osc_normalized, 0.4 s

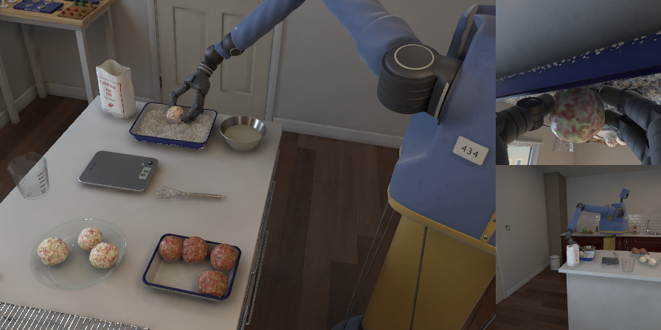R -36 -1041 943, 74 -7 -67, 9 100 -1, 51, tips 0 -38 176, 15 33 178, -15 38 178. Base. Camera 1088 -60 1890, -67 -40 -62, -55 83 6

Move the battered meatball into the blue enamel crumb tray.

[-0.001, 0.003, 0.019, 0.000, 0.000, 0.000, -0.19, 0.000, -0.163, 0.003, 0.000, 0.163, 0.002, 0.000, 0.167, 0.004, 0.000, 0.000, 0.000]
